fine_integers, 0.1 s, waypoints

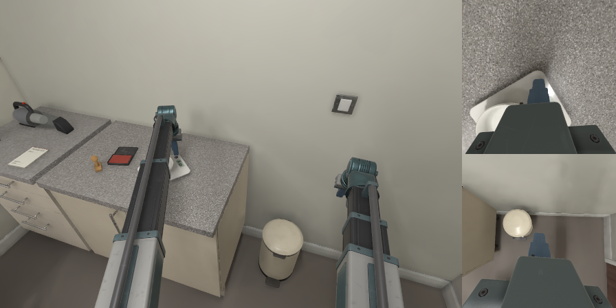R 672 -364 62, 41 -12 -90, -30 -95 -1, 0. L 898 321 43, 19 4 -98, 17 -99 -1, 0. Camera 48 6 750, 77 5 -64, 7 -100 0
67210,-36356,6198,29709,-4556,6724,0,89824,32126,4275,-30912,-2626,-2955,0

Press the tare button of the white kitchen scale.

67134,-36458,6111,29779,-4564,6629,0,89798,32076,4205,-30928,-2558,-2863,10
